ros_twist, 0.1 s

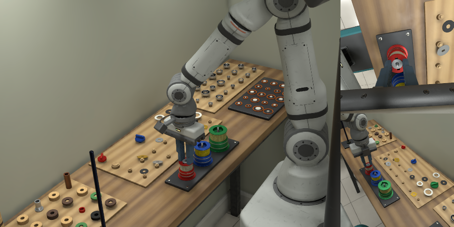R 369 115 72, 1 0 -100, 99 -14 1, 20. Camera -362 1234 994, 49 -71 -50, -84 -53 -7

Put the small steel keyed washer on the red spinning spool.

twist: {linear: {x: 0.000, y: 0.000, z: 0.003}, angular: {x: 0.00, y: 0.00, z: 0.00}}
gripper: {position: 0.034}
